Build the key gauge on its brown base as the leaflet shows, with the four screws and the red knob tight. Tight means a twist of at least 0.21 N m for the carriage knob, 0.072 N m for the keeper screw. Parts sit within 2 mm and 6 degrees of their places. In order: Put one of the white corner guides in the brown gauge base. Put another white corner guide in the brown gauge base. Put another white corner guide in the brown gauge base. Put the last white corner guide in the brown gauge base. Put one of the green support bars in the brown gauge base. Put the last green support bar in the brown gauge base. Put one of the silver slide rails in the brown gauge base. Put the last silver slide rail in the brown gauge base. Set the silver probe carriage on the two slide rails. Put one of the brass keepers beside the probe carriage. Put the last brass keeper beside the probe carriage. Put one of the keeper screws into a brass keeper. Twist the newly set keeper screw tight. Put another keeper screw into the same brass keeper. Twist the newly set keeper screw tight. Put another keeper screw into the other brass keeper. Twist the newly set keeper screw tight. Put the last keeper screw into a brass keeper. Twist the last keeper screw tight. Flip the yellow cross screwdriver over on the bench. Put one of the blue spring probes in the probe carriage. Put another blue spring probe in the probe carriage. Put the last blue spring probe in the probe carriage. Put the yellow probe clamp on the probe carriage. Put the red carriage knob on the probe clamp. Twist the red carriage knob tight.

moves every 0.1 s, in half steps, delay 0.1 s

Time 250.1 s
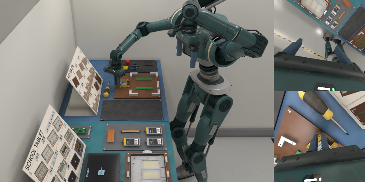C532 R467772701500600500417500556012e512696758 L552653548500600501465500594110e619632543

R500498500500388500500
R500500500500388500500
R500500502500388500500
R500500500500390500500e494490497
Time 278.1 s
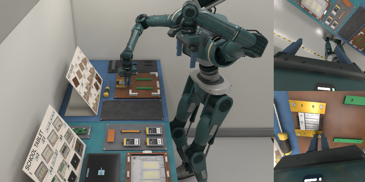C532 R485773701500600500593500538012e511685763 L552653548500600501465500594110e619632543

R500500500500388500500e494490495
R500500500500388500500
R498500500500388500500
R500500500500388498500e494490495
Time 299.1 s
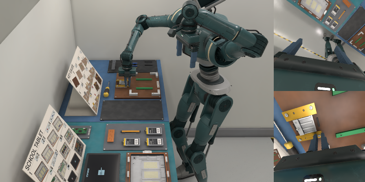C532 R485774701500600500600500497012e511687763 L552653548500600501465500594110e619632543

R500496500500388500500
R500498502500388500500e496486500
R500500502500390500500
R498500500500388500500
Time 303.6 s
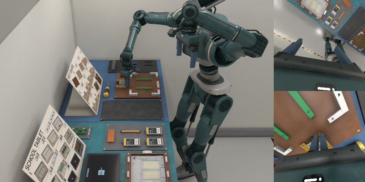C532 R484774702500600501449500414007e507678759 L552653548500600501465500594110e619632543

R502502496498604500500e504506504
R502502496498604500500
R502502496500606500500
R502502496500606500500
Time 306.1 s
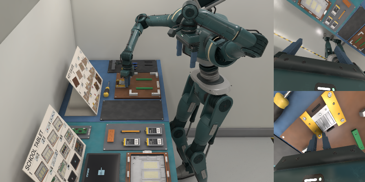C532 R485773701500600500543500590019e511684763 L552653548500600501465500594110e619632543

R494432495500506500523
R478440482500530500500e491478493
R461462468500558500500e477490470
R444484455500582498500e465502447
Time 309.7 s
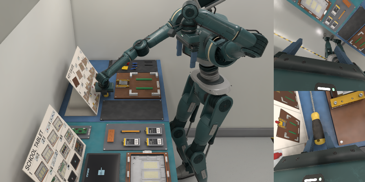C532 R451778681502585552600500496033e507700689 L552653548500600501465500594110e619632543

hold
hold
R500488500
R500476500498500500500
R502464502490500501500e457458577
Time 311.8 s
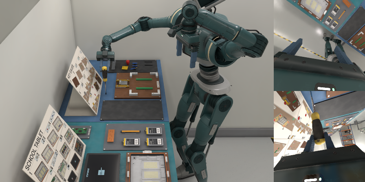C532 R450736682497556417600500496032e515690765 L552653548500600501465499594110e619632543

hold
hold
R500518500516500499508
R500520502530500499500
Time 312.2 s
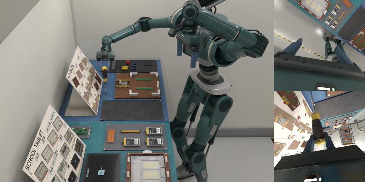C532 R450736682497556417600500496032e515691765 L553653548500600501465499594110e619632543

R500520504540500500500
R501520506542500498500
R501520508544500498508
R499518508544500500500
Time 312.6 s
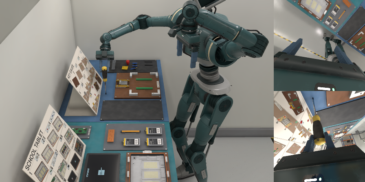C532 R450737682498575434600500496033e511686763 L553653548500600501465500594110e619632543

R499516506544500500500
R499514506544502500500e473472465
R499512506544502500500e471474459
R499512506544500498500e474476456
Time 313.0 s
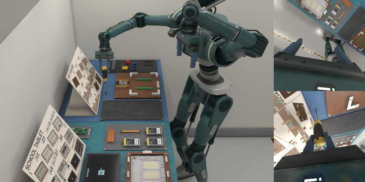C532 R450738683498591459600500496034e506681757 L553653548500600501465500594110e619632543

R499510508542500498500
R499510508542500500500
R499508506538502499500
R499506506534502499500
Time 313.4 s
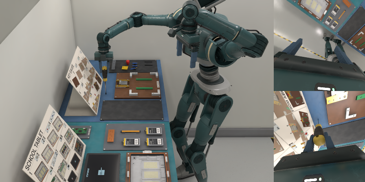C532 R450739683499599486600500497033e501676747 L553653548500600501465500594110e619632543

R497506506522500500500
R498504504512500501508
hold
R500504502
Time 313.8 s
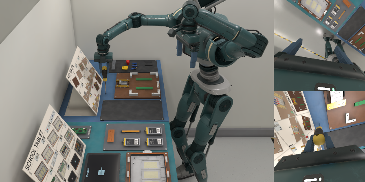C532 R450739684500600499600500496032e498675741 L552653548500600501465500594110e619632543

hold
R500504502502500500508
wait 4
R500504502500502500490
R500502502
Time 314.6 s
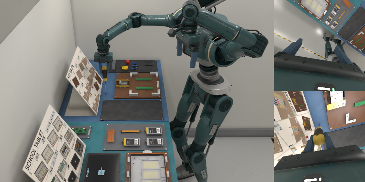C532 R450739684500600500600500496032e498675741 L553653548500600501465500594110e619632543

R500494502
R498482500
R498460500
R500444500500496500500
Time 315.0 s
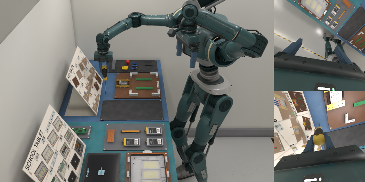C532 R450737684500600500600500496031e498674741 L552653548500600501465500594110e619632543

R508446505500476500500
R515460509500454500500e504476518
R521478516500428500500
R526492520500410500500
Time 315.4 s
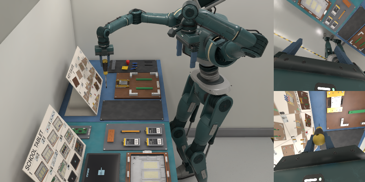C532 R452727686500600500598500519031e499670743 L552653548500600501465500594110e619632543

R528500521500400500500
R530500521500400498500
R530500521502398498500e511494529
R528498521500400500500e513492529
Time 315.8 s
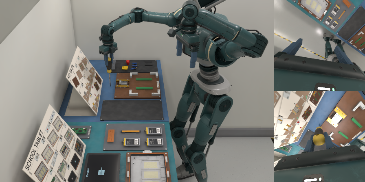C532 R458727690500600500561500579031e502670750 L552653548500600501465500594110e619632543

R528498521500398500500e515496531
R530500521500398500500e515500529
R530500521500400498500
R530500521502398498500
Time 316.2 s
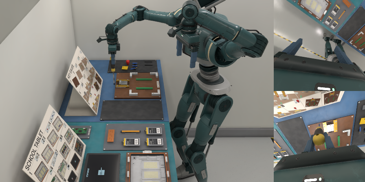C532 R465727694499600500491500600031e505669757 L552653548500600501465500594110e619632543

R530500521502400500500
R530500521500398500500
R530498523500398498500e519498530
R528500521500402498500e518494526
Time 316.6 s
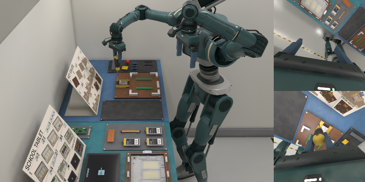C532 R471727699500600500426500567031e509670763 L552653548500600501465500594110e619632543

R524508518500412500500e516498522
R521516514500432500500e515504517
R511518507500462500500
R504516502500486500500
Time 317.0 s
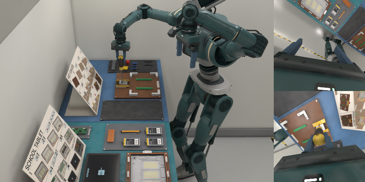C532 R476729702500600500401500516031e512669767 L552653548500600501465500594110e619632543

R500510500
R500504500
R500502500500500500500
hold
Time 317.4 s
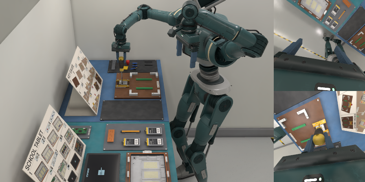C532 R476731702500600500401500514031e512670768 L552653548500600501465500594110e619632543

hold
hold
R492500499
R482500498
R470500497
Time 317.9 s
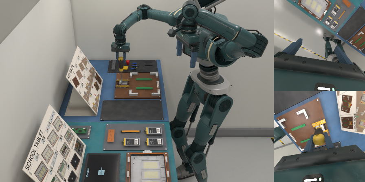C532 R475731702500600500401500514031e512670767 L552653548500600501465500594110e619632543

R464500497
R472504498
R484510499
R494512499
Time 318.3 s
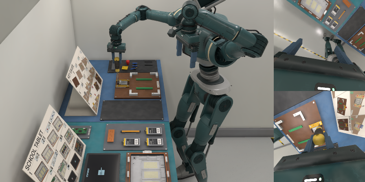C532 R469732702500600500401500514031e510671764 L552653548500600501465500594110e619632543

R498512500500504500500
R500510500500528500500
R500510500500554500500
R500510500500566500500
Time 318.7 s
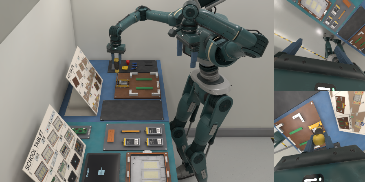C532 R468733702500600500404500527031e509671764 L553653548500600501465499594110e619632543

R500510498500564500500e498498498
R500510500500542500500
hold
hold
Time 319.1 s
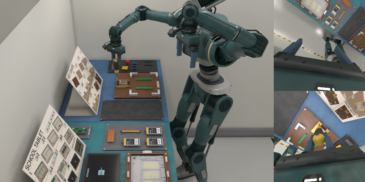C532 R468733701499600500419499559031e509671763 L552653548500600501465500594110e619632543

hold
R502506500500528498500
R502506500500556500500
R502506500500568500500
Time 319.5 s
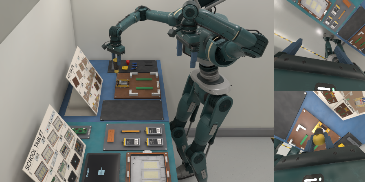C532 R468733701499600500428499569031e509671763 L553653548500600501465499594110e619632543

R500506500498566498500
R500506500498542498500
R500506500500516500500
hold
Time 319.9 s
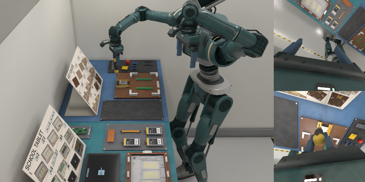C532 R468733701499600500457499590031e509672763 L553653548500600501465500594110e619632543

hold
R500506500498546500500e498496498
R500506500498584500500
R500506500498564500500
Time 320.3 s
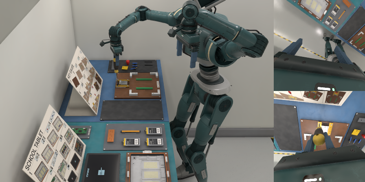C532 R468733701499600500478500598031e509671763 L553653548500600501465500594110e619632543

R500504500500524500500
hold
hold
R500504500498528500500
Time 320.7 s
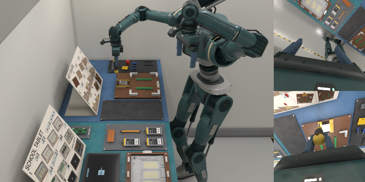C532 R468733701500600500497500600031e509671763 L552653548500600501465500594110e619632543

R500504500498556500500
R498504500500568500500
R498504500500564500500
R500504500498542500500
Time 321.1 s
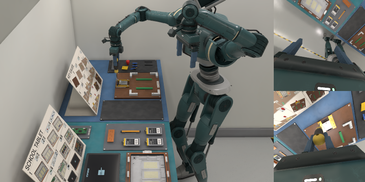C532 R468733701500600501534499594031e509672763 L553653548500600501465500594110e619632543

hold
R500504500
hold
R500502500
R500494500
R500486500500498500500
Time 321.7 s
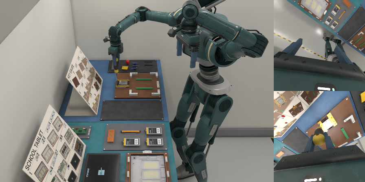C532 R468733701500600500545500589031e509672763 L553653548500600501465500594110e619632543

R504482500500472500500e502486504
R510480501500442500500
R514492501500418500500
R514498501500408500500
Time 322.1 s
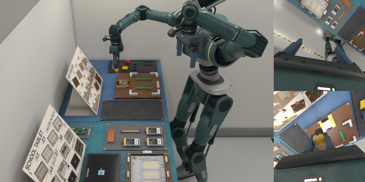C532 R469731701500600500526500597031e510670764 L553653548500600501465500594110e619632543

R516500501502404500500
R518500502502404498500
R516500501500404498500e505492508
R514502503500404500500
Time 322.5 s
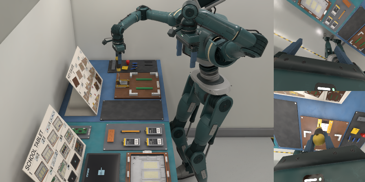C532 R472730702500600500458500591031e511671766 L552653548500600501465500594110e619632543

R516502503500402500500
R516502503500406500500
R512500501500422500500
R508500501500444500500
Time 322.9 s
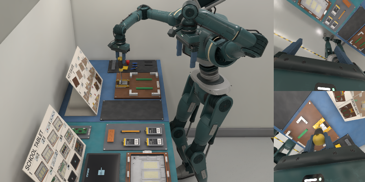C532 R475731702500600500409500541031e512670767 L552653548500600501465500594110e619632543

R506500501500466500500
R502500500500486500500
hold
hold
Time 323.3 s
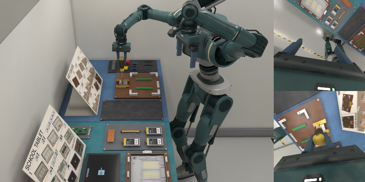C532 R477731702500600500401500514031e513671768 L552653548500600501465500594110e619632543

hold
R510498499
R520498498
R532500497
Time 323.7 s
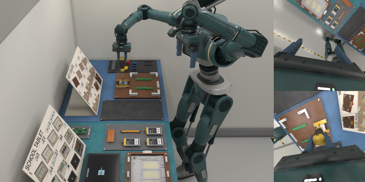C532 R478731702500600500401500514031e513671768 L552653548500600501465500594110e619632543

R539502495
R530506497
R518510498500498498500
R508512501
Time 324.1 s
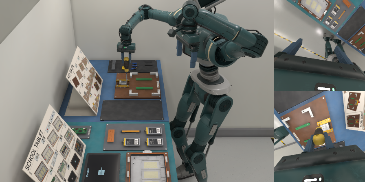C532 R484732702499600500401499514031e515671770 L552653548500600501465500594110e619632543

R502512500500504500500
R500508500500528500500e498496498
R500504500500554500500e498494498
R500504500500568500500
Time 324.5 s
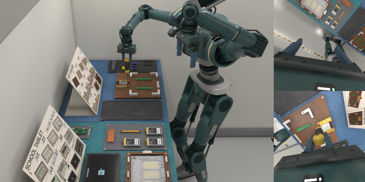C532 R485733701500600500404500526031e515671770 L553653548500600501465500594110e619632543

R500504500500566500500
R500504500500544500500
hold
hold
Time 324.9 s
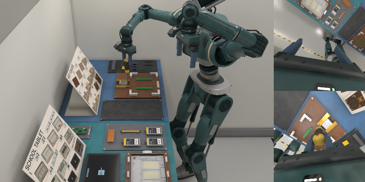C532 R485733701499600500419499558031e515671770 L553653548500600501465500594110e619632543

hold
R500494502
R498484504
R493470513500496498500
R487462529500486500500
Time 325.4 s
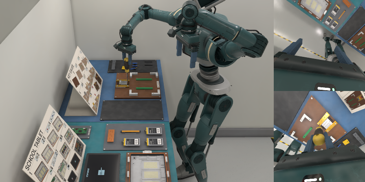C532 R485732702500600500420500560031e515671770 L552653548500600501465500594110e619632543

R473472560500472500500
R465492583500462500500
R465508581500464500500
R472514562502472500500
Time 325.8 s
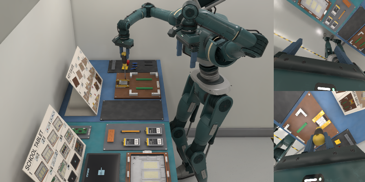C532 R480727713500600500410500544031e521670776 L552653548500600501465499594110e619632543

R485516533502484500500
R495516512
R500512500
hold
